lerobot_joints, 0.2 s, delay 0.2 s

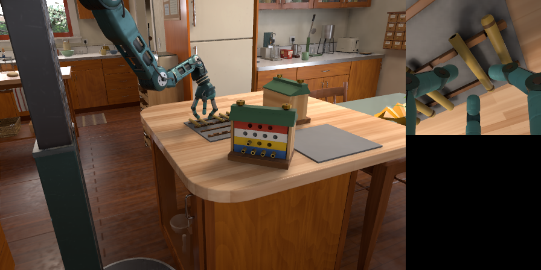R joints -33 28 74 -31 -96 -93, 494 234 963, -1 19 -98, -55 82 16, 43, tips 0 -30 153, 26 15 152, -26 15 153. Torso joints 834. Base. Camera -23 -971 1377, 36 86 -37, 92 -40 -3
{"j1.pos": -33.4, "j2.pos": 27.5, "j3.pos": 74.2, "j4.pos": -31.0, "j5.pos": -95.6, "j6.pos": -92.7, "grip.pos": 29, "thumb_x.pos": 0.0, "thumb_y.pos": -29.9, "thumb_z.pos": 152.5, "index_x.pos": 26.1, "index_y.pos": 15.1, "index_z.pos": 152.3, "middle_x.pos": -25.6, "middle_y.pos": 14.8, "middle_z.pos": 152.9, "t1.pos": 834.4, "forward.pos": 0.0, "left.pos": 0.0, "turn_left.pos": 0.0}

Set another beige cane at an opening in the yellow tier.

{"j1.pos": -33.4, "j2.pos": 27.3, "j3.pos": 72.7, "j4.pos": -30.9, "j5.pos": -94.1, "j6.pos": -91.7, "grip.pos": 24, "thumb_x.pos": 0.0, "thumb_y.pos": -24.9, "thumb_z.pos": 152.5, "index_x.pos": 22.2, "index_y.pos": 13.1, "index_z.pos": 152.3, "middle_x.pos": -20.6, "middle_y.pos": 11.8, "middle_z.pos": 152.9, "t1.pos": 834.4, "forward.pos": 0.0, "left.pos": 0.0, "turn_left.pos": 0.0}
